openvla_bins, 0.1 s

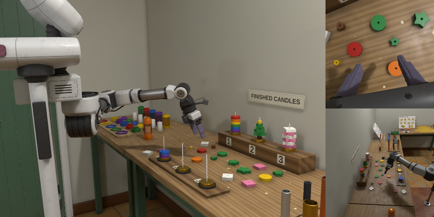R 172 119 1444, 37 89 27, 34 14 -93, 68. Base. Camera 483, -3 -99 -17

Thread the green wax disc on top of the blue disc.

146 137 134 128 128 128 157 128 128 128
